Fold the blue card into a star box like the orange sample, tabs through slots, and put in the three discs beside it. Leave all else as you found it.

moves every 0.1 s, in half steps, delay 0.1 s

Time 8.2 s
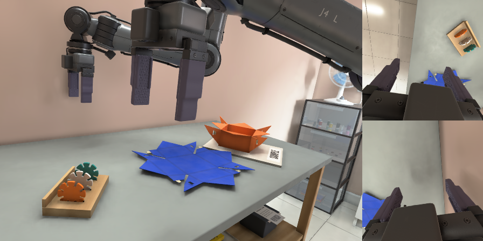C513 R422532423500600500433500574094e511493429 L489516331500600500433500574094e575490338

hold
R500496500 L500496500
R500484500e500484500 L500484500e500484500
R500468500e500466500 L500468500e500466500
R498456500e500458500 L498456500e500458500
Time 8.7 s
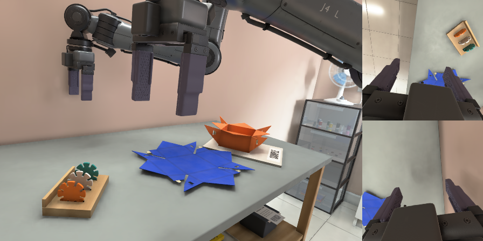C513 R422528423500600500433500574094e511489429 L489512331500600500433500574094e575486338

R500450500e498460498 L500450500e496458500
R500454500e498460500 L500454500e498460500
R500458500e500460500 L500458500e500460500
R500462500e500460500 L502462500e500460500
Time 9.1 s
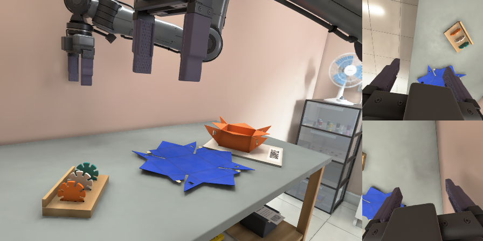C513 R422517423500600500433500574094e510480429 L489501331500600500433500574094e574477338

R500462500e500460500 L500462500e500460500
R500462500e500460500 L500462500e500460500
R500460500e500460500 L500460500e500460500
R500464500e502460500 L500464500e502460500
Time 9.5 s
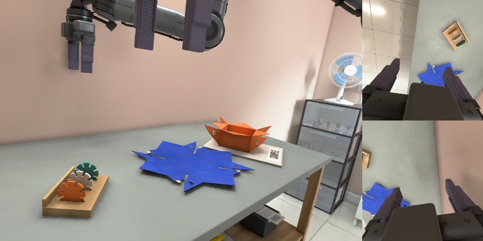C513 R422509423500600500433500574094e510471429 L489492331500600500433500574094e574468338

R500474500e502460502 L500474500e504462500
hold
R502498500
hold
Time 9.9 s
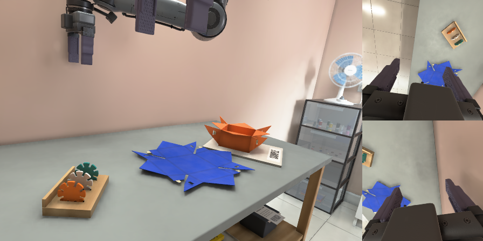C513 R422505423500600500433500574094e511466430 L489489331500600500433500574094e575463338

hold
hold
R500522500 L500534500
R504548498 L500572500500502500500
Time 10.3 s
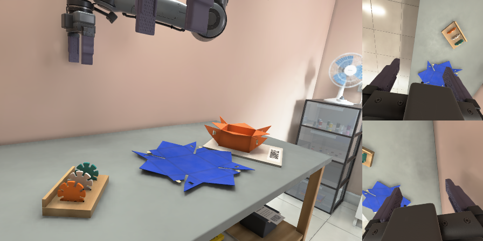C513 R422507423500600500433500574094e511466430 L489492331500600500433500574094e575463338

R514570495500498500500 L504606502500506500500
R521582492500496500497 L504624502500512500492
R539588484500490500500 L508632501500524500500
R560584474500486500493 L512628503500536502481
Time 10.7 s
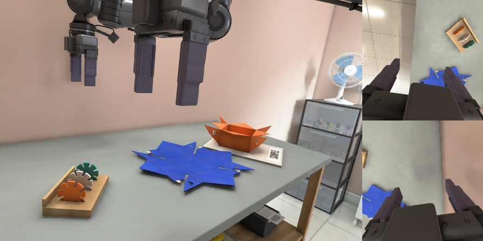C513 R427524421500600500430500571094e516467432 L490518331501600500441500581094e580464339

R588568461500482500500 L519606504500550502500
R610548452500476502489 L523574506500562500479
R619526447498474502500 L523538506500570500500
R623508447498474500496 L521514508500572502489
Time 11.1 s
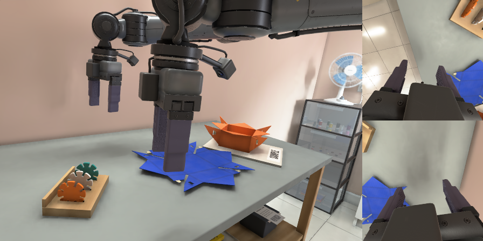C513 R449536411500600500419500559083e534464439 L494535332501600500483500599064e583465337

R623500447500472500500 L521502508500572502500
R621498447500472500496 L521498508500572500488
R621498445500472498500 L521498508500572500500
R621498443500472498495 L523498506500572500489
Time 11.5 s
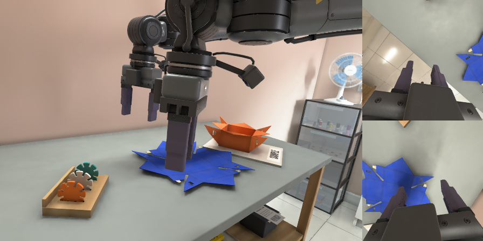C513 R477536399500600500408499540075e543458457 L499536334500600500538500592040e587466335

R623498443500474500500 L523498506500570500500
R623496445498474500496 L521498508502570500488
R621498445498472498500 L521498508502572498500
R623498445500472498496 L521498506500572498491
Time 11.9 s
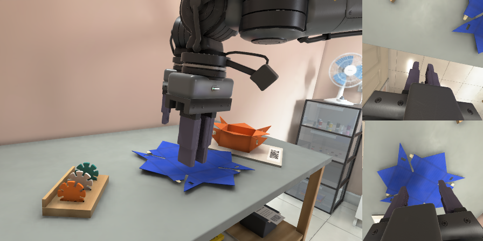C513 R505535387500600500402500520066e527456471 L504535336500600500581500558017e589466334

R621498445500472500500 L521498504500570500500
R615500448500474500500 L521500506500568500494
R592500458500478500500 L519500504500556500500
R565498469500484500500 L514500503500540500500
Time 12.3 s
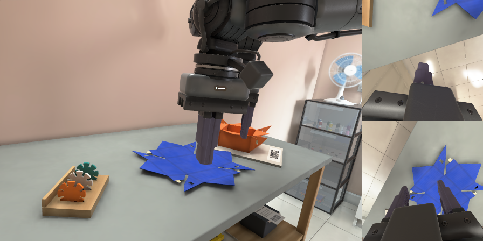C513 R531535376500600499400500501062e509461462 L509535337500600500599500511000e591466331

R530500483 L506500503500520500500
R505500493500498500497
R498500500500500500497
hold
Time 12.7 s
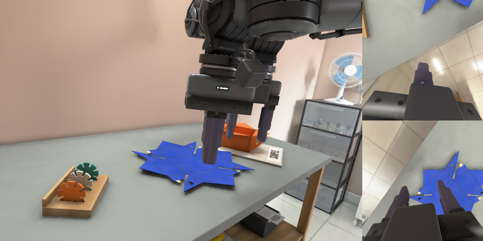C513 R535535374500600500400500498061e508462458 L510535337500600500600500502000e591466330

hold
hold
hold
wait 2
B501500495
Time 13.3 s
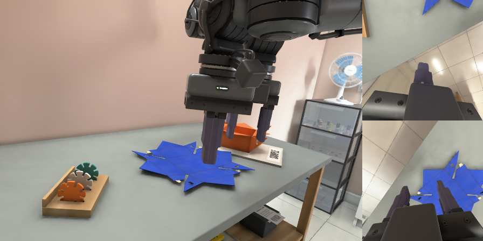C513 R535535374500600500400500498059e508462458 L510535337500600500600500503000e591466330

B501499486
B502498476
B504498467
B505498458
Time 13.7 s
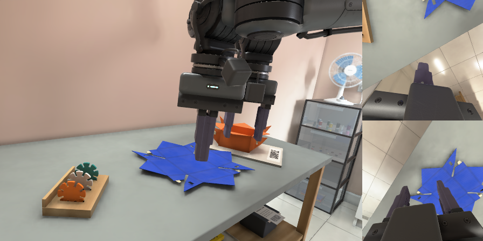C513 R532535376500600500400500505059e512462462 L505535341500600500600500496000e585466328

B505497450
B505496443
B506496437
B507496431
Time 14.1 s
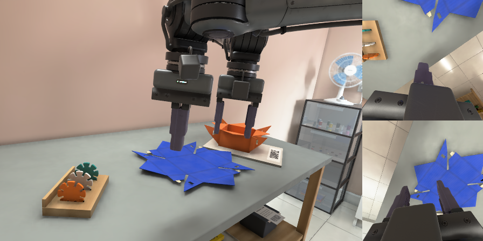C513 R527535381500600500402500522059e521462470 L494535351500600500598500479000e571466325

B508495427
B508495423
B508495421
B508495421
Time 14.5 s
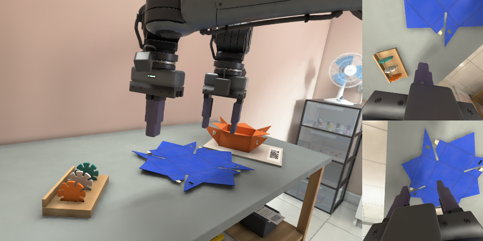C513 R521535390500600500410500544059e537462477 L482535369500600500590500456000e551466325

B508495422
B508495424
B507495427
B507495431
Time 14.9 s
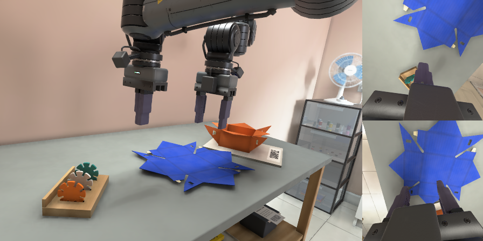C513 R517535400500600500423500564059e553462481 L474535388500600500577500436000e531466330

B506496436
B506497443
B505497450
B504497458
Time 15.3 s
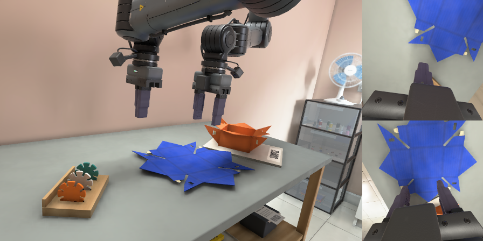C513 R516535408499600500436500577059e566462481 L472535404500600500564500424000e517466337

B503498467
B503499476
B502499486
hold
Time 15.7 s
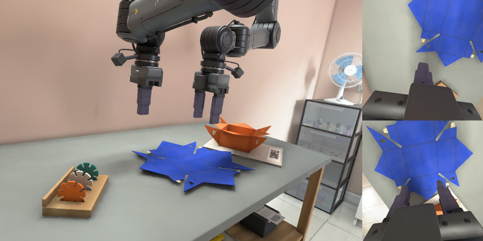C513 R516535411499600500442500582059e571462480 L471535411499600500558500419000e511466340

hold
hold
hold
hold
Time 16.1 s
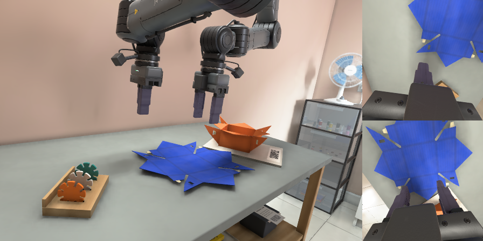C513 R516535411499600500442500582059e571462480 L472535411500600500558500419000e511466340

R499536502 L500532504
R498574504 L501568507501502498500
R499604502 L498592504
R499618502500502500500 L499600502
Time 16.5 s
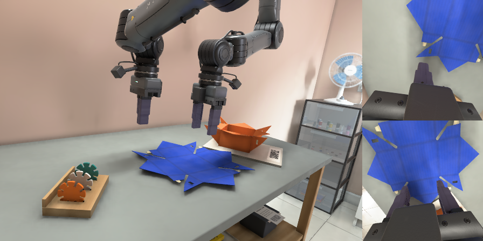C513 R516549412500600500442500582059e572463475 L472548413501600500557500418000e502464339

R502600501 L498580499
R501566498 L498552499
R499540502 L497524501
R499524502
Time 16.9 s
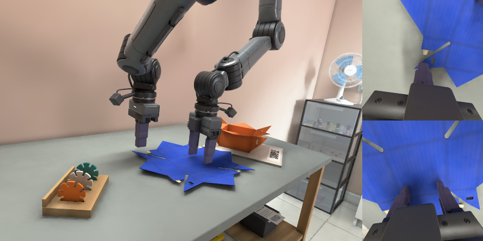C513 R516566412500600500443500582059e570465468 L472561412501600500558500418000e497462341

R500510500 L500500500
hold
R500506500500500500500
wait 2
R500508500 L502514501
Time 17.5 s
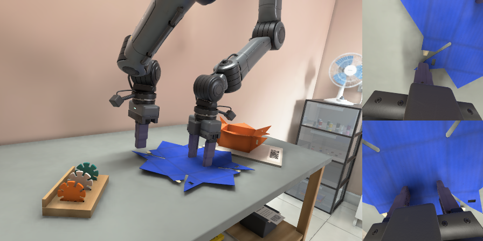C513 R516567412500600500443500582059e570465467 L472561413500600500557500418000e497462341

R498510499 L503526499
L502528501
L502522501
L505512503
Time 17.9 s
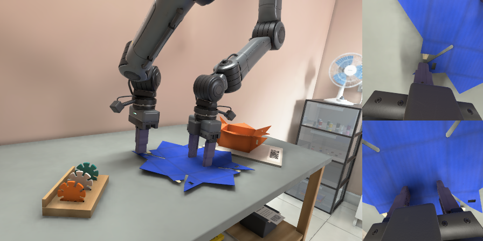C513 R516567412500600500443500582059e569465467 L472566413501600500557500418000e497462344

L508504502
L511498506
L511496506
L509492505
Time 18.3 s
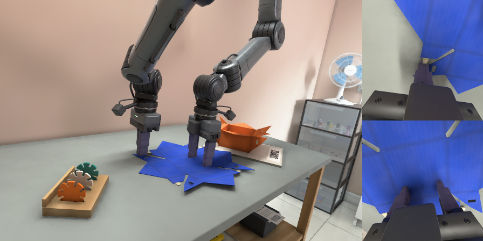C513 R516567412500600500443500582059e570465467 L473566414500600500558500418000e497462345

L511488506
L514490508
L514492508
L509496505
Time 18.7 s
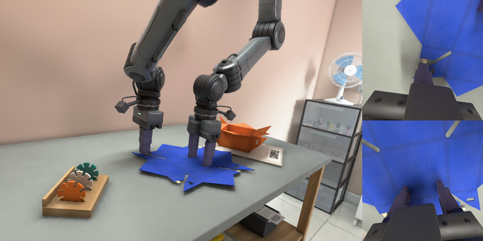C513 R516567412500600500443500582059e570465467 L476565415500600500557500418000e498462344

L508502506
L510508507
L511512506
L507510504
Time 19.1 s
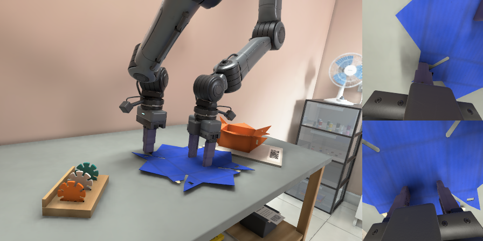C513 R516567412500600500443500582059e570465467 L478565417500600500558500418000e499462346

L504504502
hold
L501498498
L503476495
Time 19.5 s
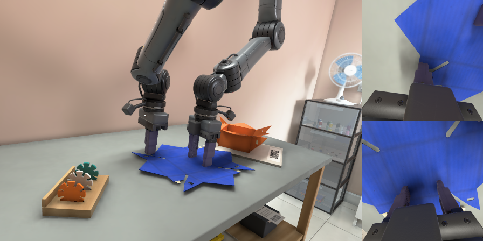C513 R516567412500600500443500582059e570465467 L479566417500600500558500418000e499462346

L506456485
L525460450
L543474414
L556488394
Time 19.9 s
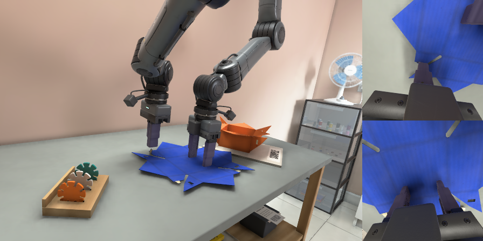C513 R516567412500600500443500582059e570465467 L483559410500600501557500418000e504464331

L556496394
L557500392
L557502392
L555510396
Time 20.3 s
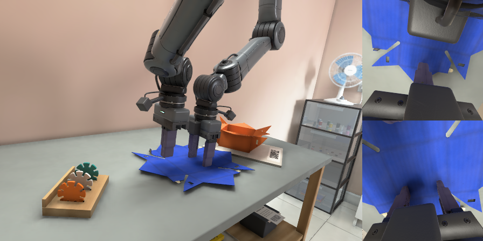C513 R516567412500600500443500582059e570465467 L495558387500600500558500418000e509459308

L551518405
L530528439
L510534476
L499532497
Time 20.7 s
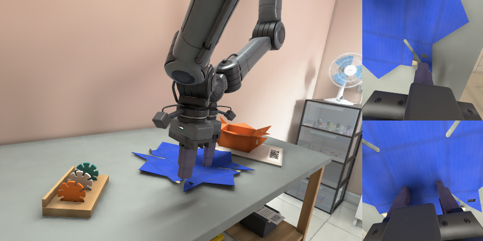C513 R516567412500600500443500582059e569465467 L504562370500600500557500418000e509454299

L497524501
L496512503
L494504506
L493498510
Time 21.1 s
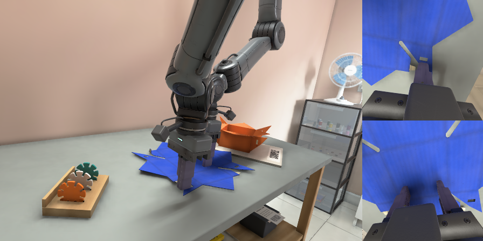C513 R516567412500600500443500582059e569465467 L504567371501600500557500418000e509456301

L492496511
L494492506
R500510500 L494488508
L492490511
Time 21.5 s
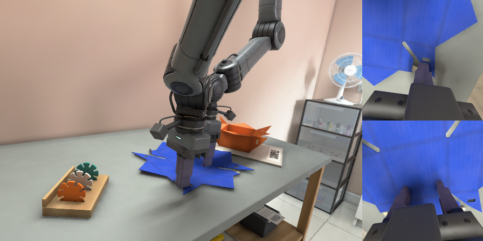C513 R516567412500600500443500582059e570465467 L503566372501600500558499418000e509456302

L492492511
L493496510
L491502509
L491508509
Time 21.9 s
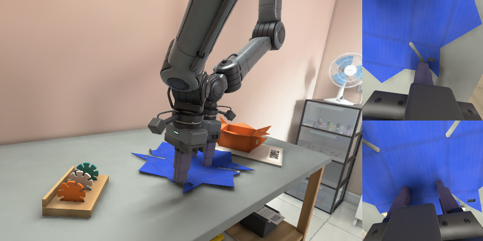C513 R516567412500600500443500582059e570465467 L501564375501600500558500418000e509457303

L493512510
L494510508
hold
L497502501
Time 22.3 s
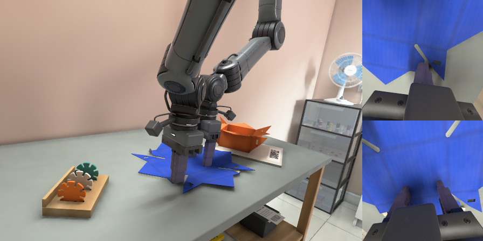C513 R516567412500600500443500582059e570465467 L500566377501600500558500418000e508458306

hold
hold
R501482498 L497476501
R508454498500498500483 L498450508499500502518
R538442488 L506448531e518502500
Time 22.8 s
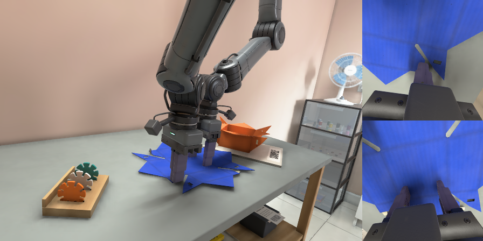C513 R516564412500600500443500582059e571464470 L499563377500600500558500418000e509457304

R573450482500500500461 L512458558500500500540
R599472476 L518476577
R604492471500500500460 L512496584500500500540
R599508471500500500460 L511518581500500500535
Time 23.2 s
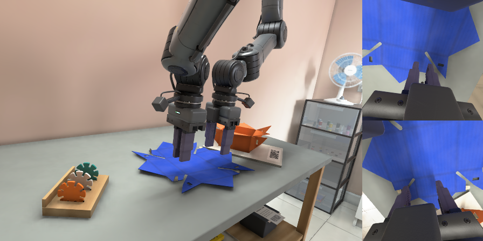C513 R533555407500600500443500582041e576462476 L502555391500600500558500418032e512461314

R588520475500500500466 L511534574
R556528484 L508546545
R520528492 L501550514
R500518496 L496540498
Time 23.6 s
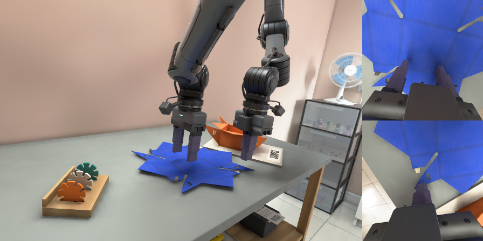C513 R548560403500600500443500582000e578462474 L504563404500600500558500418060e509464327

L499526497
L502512501
hold
R501500503
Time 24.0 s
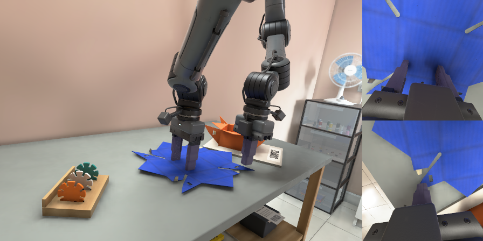C513 R548561402500600500443500582000e578462474 L504567403500600500558500418060e509464328

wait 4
R502500505
hold
hold
hold
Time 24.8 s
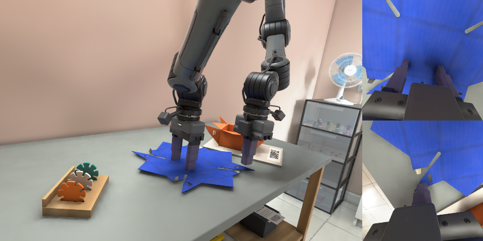C513 R548561403500600500443500582000e578462474 L504567403500600500558500418060e509464328

L502508501
R498500499 L501506498
R494498490 L497506489
R489498478 L489506478
R486500470 L484506466
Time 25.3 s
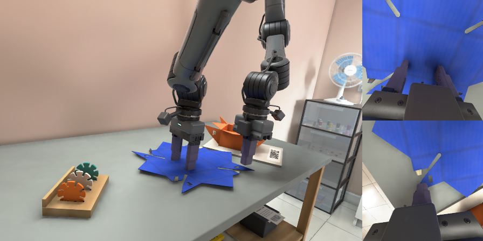C513 R547561401500600500443500582000e577462472 L503567402500600500558500418060e509464326

R485500469 L482506461
R486500472 L483506464
R486500475 L485506469
R491500484 L489506478
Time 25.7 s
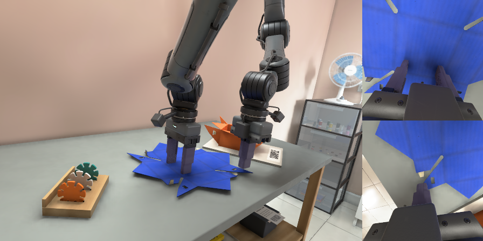C513 R544561395500600500443500582000e575464467 L500567396500600500558500418060e508463321

hold
hold
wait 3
R501500498
R500500496
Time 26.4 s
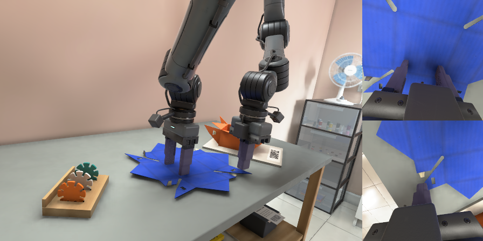C513 R544561394500600500443500582000e574464466 L499567395500600500558500418060e507463321

hold
hold
hold
R502514505 L500508496
